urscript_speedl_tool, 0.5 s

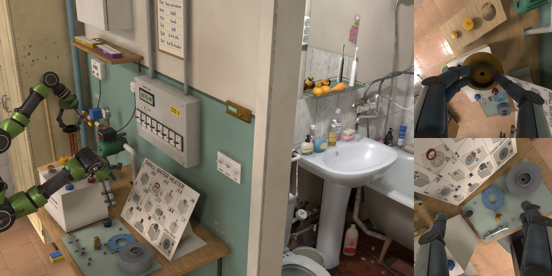R -370 929 1601, 25 94 23, 8 22 -97, 126, tips 0 -76 146, 12 74 147, -12 74 147. L -626 808 1985, 0 100 1, 98 0 18, 42, tips 0 30 145, 12 -30 146, -12 -30 147. Base. Camera 1207, 0 40 92, 100 -1 0

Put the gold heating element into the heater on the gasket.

speedl(in_tool([0.000, 0.000, 0.000, 0.00, 0.00, 0.00]), a=5) # right
rq_move(0) # right
set_thumb([0.000, 0.000, 0.000]) # right
set_index([0.000, 0.000, 0.000]) # right
set_middle([0.000, 0.000, 0.000]) # right
speedl(in_tool([-0.179, 0.007, -0.016, 0.00, 0.01, 0.55]), a=5) # left
rq_move(200) # left
set_thumb([0.000, 0.000, 0.000]) # left
set_index([0.000, 0.000, 0.000]) # left
set_middle([0.000, 0.000, 0.000]) # left
set_base([0.000, 0.000, 0.000])
